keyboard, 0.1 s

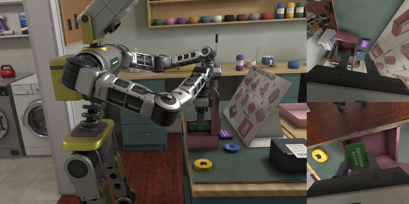R 172 411 986, -1 100 1, 7 -1 100, 49. L 255 337 1191, -4 82 -57, 100 1 -7, 43. Base. Camera 1375, -2 30 95, 100 5 0

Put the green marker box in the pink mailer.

R> w2 x3
